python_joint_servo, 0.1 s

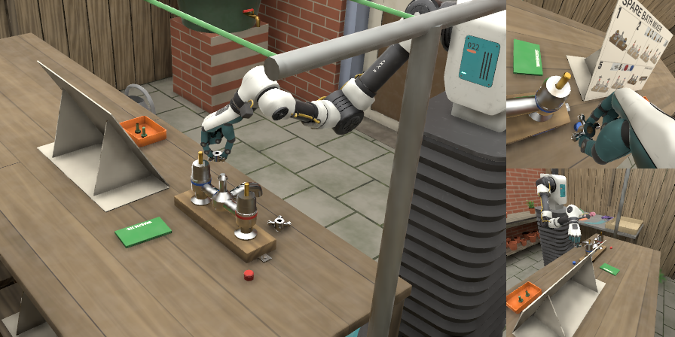R joints 21 26 98 -3 -94 48, 492 -448 122, 0 0 -100, 61 -79 0, 9, tips 15 29 124, 15 63 125, 7 44 65, -10 41 58, -22 40 52. Torso joints 400. Base. Camera 1464 645 949, -61 -60 -51, -71 70 2
arm.servo_j([0.365, 0.449, 1.714, -0.048, -1.642, 0.832])
arm.gripper.move(0.009)
arm.move_thumb(0.015, 0.029, 0.124)
arm.move_index(0.015, 0.063, 0.125)
arm.move_middle(0.007, 0.044, 0.065)
arm.move_ring(-0.010, 0.041, 0.058)
arm.move_little(-0.022, 0.040, 0.052)
torso.move(0.400)
base.move(0.000, 0.000, 0.000)

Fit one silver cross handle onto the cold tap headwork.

arm.servo_j([0.545, 0.408, 1.643, -0.087, -1.730, 0.737])
arm.gripper.move(0.000)
arm.move_thumb(0.017, 0.045, 0.120)
arm.move_index(0.018, 0.048, 0.121)
arm.move_middle(0.007, 0.044, 0.064)
arm.move_ring(-0.010, 0.042, 0.056)
arm.move_little(-0.021, 0.041, 0.051)
